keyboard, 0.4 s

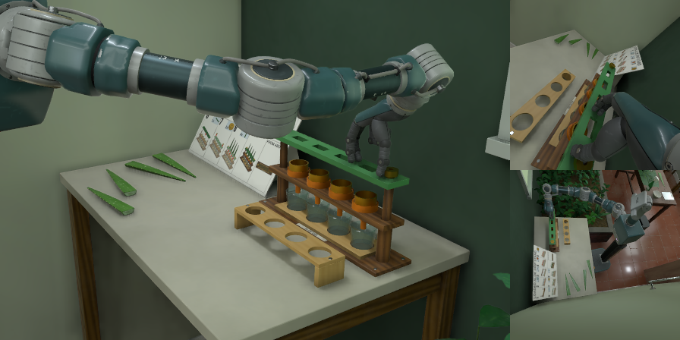R 228 393 1102, 0 100 -1, -53 0 85, 73, tips 30 -1 123, 24 88 126, 6 87 125, -10 40 66, -21 39 60. Base. Camera 595, 0 35 94, 100 -1 0

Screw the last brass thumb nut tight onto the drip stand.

> a16 r2 s22 x27 thumb 0 6 0 index 0 -11 0 middle 0 -14 0 B 1 0 0.3
